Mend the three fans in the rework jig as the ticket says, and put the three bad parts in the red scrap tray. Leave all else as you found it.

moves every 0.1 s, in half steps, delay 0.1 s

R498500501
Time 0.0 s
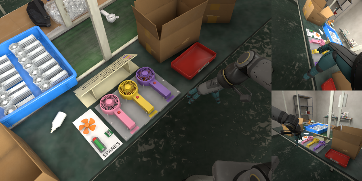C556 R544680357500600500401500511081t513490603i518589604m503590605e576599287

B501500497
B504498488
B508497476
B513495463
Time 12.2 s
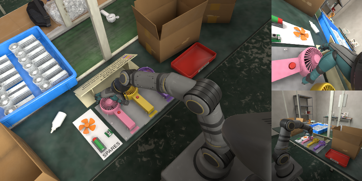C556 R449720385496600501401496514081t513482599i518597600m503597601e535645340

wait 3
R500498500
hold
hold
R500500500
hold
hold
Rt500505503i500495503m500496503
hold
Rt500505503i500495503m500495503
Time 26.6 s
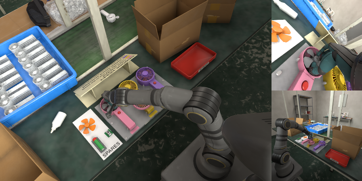C556 R449723385495600505434493574013t514521591i514557591m506536562e533643332

Rt500499500i500495501
Ri500500501
Rt501507497i502492497m500500499
Rt502517492i503485491m500500497
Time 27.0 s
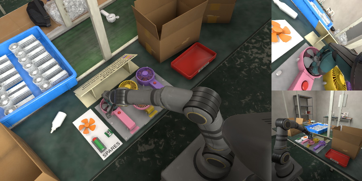C556 R449723385495600505434493574011t514522591i515554592m506536562e533643332

Rt503523488i505480486
Ri504481487m500500497
Rt503523487i504479486m500500497
hold
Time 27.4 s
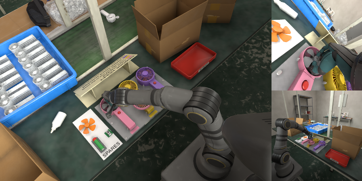C556 R449723385496600505434493575009t514524591i515553591m506537559e533643332

Ri505478486m500500497
hold
hold
R495502506501500502500i505478485m500500498
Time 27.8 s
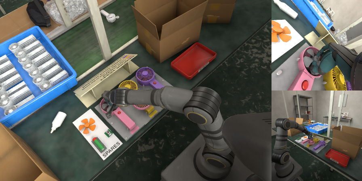C556 R449723385496600505434493575009t514524591i515554592m506537556e533643332

R491502511503500503500
R490502514504500505500
R491502511m500501498
R491500511
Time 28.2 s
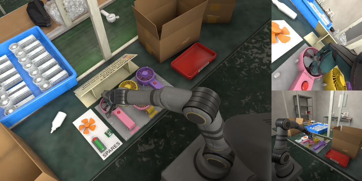C556 R448723386494600507434491574009t514524591i515553592m506537554e532644332

R491500511503500501500
R491498511
R491498511503500503500
R491496511
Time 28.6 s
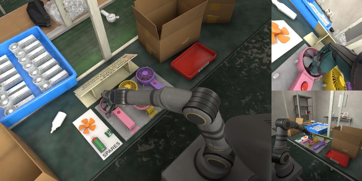C556 R448722386494600507434491574009t515523591i515552592m506538553e532644332

R491496511
hold
R491496511
Rt503525485
hold
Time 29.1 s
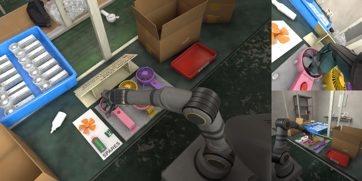C556 R448722386494600507434490574010t515522592i515551592m506538553e532644332

hold
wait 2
R493498511
hold
hold
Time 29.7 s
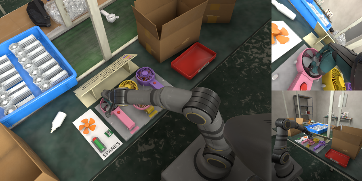C556 R448722386493600507434490574010t515522592i515551592m506538553e532644332

hold
R492496509
hold
hold
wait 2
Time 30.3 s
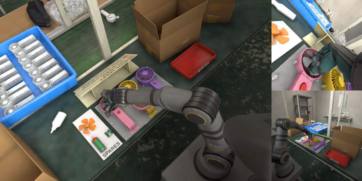C556 R448722386493600507434490574010t515522592i515551593m506538553e532644332

R493496511
R492494513
hold
R493496511
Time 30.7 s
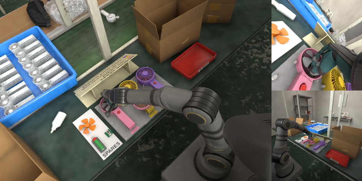C556 R448721386493600507434490574010t515522592i515552593m506538553e532644332

hold
R495498510503500503500
hold
hold
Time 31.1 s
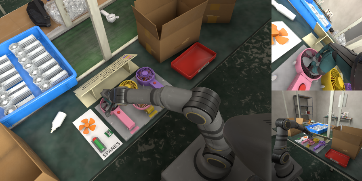C556 R448721386493600507434490574010t515522592i515552593m506538553e532644332

hold
R493498511
R491496511
hold
hold
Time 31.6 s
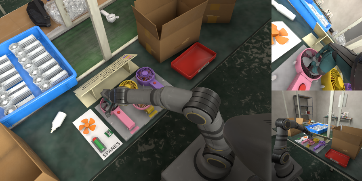C556 R448721387493599508434490574010t515522592i515552593m506538553e532644332

hold
R493498511
R493496513
hold
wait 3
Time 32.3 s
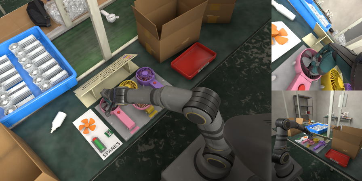C556 R448721387493599508434490574010t516522593i515551593m506538553e532644332

R493496511
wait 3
R493494511
hold
R493492513
R494496508
hold
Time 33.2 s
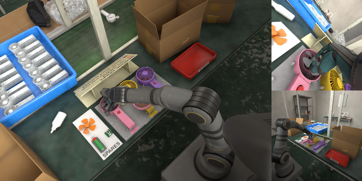C556 R448720387493599508434489574008t515524591i515551593m506538553e533644332

hold
R497500503498500501500
R499502498497500499500
R503504495t502522487i505480483
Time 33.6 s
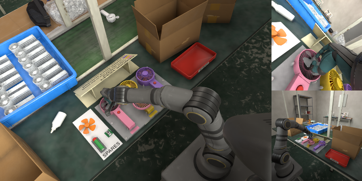C556 R448720387493599508434489574008t515524591i515551593m506538553e533644332

R505506490497500497500
R509506489497500497500t502519489i505480483
R511504488495500497500t501515492i504483487m500501499
R508500491t501510495i503487490
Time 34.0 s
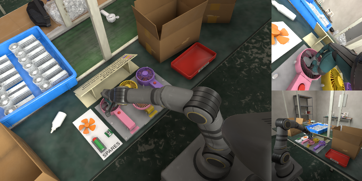C556 R448721386494600506434492574007t515525590i515553593m506538553e533643332

R505492494497500499500t501511495i503485490
R501480496t501514494i503483489
R501466497t501516492i503481487m500499501
R501456497t502519490i502480485
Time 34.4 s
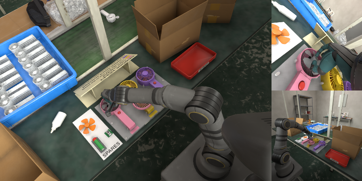C556 R449719385495600505434493574008t515525590i517553592m506539552e534643331

R501454502t502515493i502483488
R500466500t502511496i502487492m500501499
Rt502508497i502489493
hold
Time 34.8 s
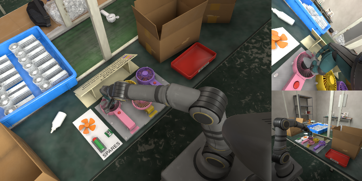C556 R449712384495600505434493574008t515525590i517553592m506538552e537642330

R501500502i499489493
hold
Rm500499501
hold
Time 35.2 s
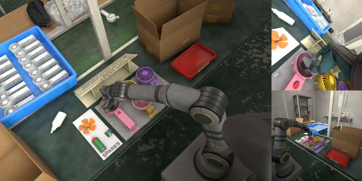C556 R449712385495600505434493574009t515524591i515552592m506539551e537642330

hold
R516488512
R535478525500498500500
R569478545500496500500
R595488560500492500500
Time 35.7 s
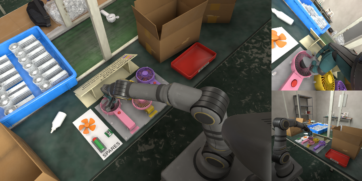C556 R451711386495600505433493574009t516524591i515552592m506538552e539641330

R612496569500492500500
R616498575500492500500t501512495i503487492
R618500574499492498500t501515494i503485491
R616500576499492498500t502517492i503483489
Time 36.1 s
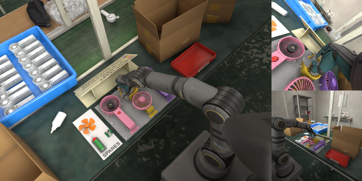C556 R469709397494600505430493571009t516524591i516552591m506538552e547639328

R618500574499492498500t502519490i501482487
R616500575500492500500t503521488i503480485
R616498575500492500500t503523488
R616498575502492499500
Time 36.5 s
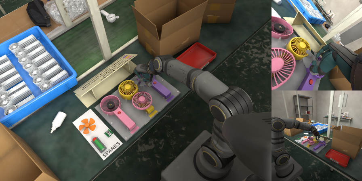C556 R490709410495600504427493568008t515524591i515552591m506538552e551639328

R616500575502492499500
R618502574500492500500
R618502574499492498500
R618500574499492498500
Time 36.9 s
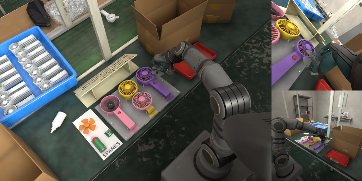C556 R510709422494600504424493564008t516524591i515552591m506538552e551640333

R616500575501492497500
R616500575500492500500
R616500575500492500500
R617500572500492500500
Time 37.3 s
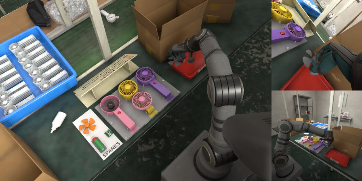C556 R531709435495600504421493560008t516524591i515552591m506538552e551643345

R615500573502492499500
R613506571502494499500
R595526560500494500500
R573550546500496500500
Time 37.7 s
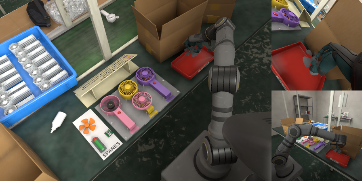C556 R552709448494600504418493556008t516524591i515552591m506538552e556652360

R539572525
R518582511
R503574501
R500556500t502519490i504482488
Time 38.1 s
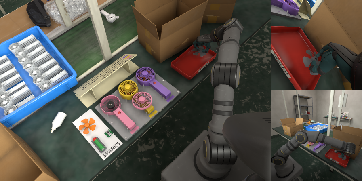C556 R561720454494600503416493555008t516524591i515552591m506538552e561660369

R498530501t501514493i503486491m500501499
Rt501510496i502490494
R498504501t501511495i502489494
Rt501514494i502487493
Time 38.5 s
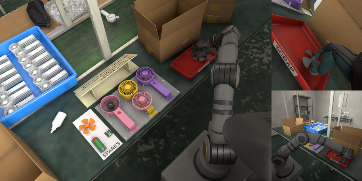C556 R561727454494600504417493555009t516524591i515552591m506538552e561661370

Rt501516492i503485491m500499501
Rt501514494i502488493
Rt501505498i501495498m500500501
Rt500499500i500501500m500501499
Rt500498500m500501499
Rt500497500i500502500
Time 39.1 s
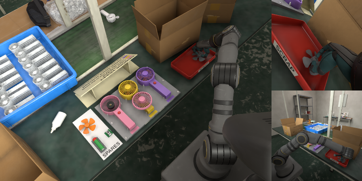C556 R561727454494600504417493555009t516523591i515552591m506538552e561661370

Rt500497500i500503500
Rt499494500i499507500m500499502
Rt498489500i498512500m500499505
Rt496482502i498516503m500497507
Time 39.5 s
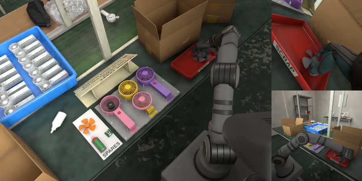C556 R561727454494600504417493555015t516520591i515556591m506539552e561661370

Rt496477507i498516508m500499507
Rt497479507m500499506
Rt499494504i500506505
Rt500503502
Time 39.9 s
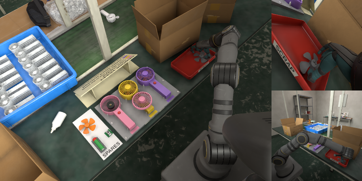C556 R561727454494600504417493555045t512497597i512574598m506536560e561661370

Rt501507501
hold
Rt501503500
hold
